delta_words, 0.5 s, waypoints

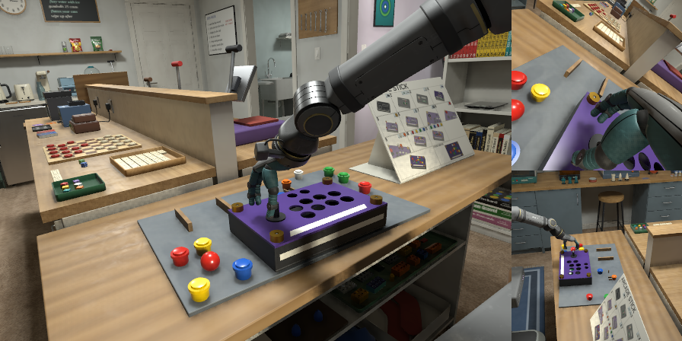R -3 252 552, -16 98 -6, -41 -1 91, 50, tips 12 9 105, 20 71 106, 6 72 105. Base. Camera 358, -2 31 95, 100 6 0

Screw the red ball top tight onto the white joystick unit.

R left 52 up 2 near 31 tipaway 4 ccw 41 tipright 4 close 6t501502500i500496499m500496500 B500500500
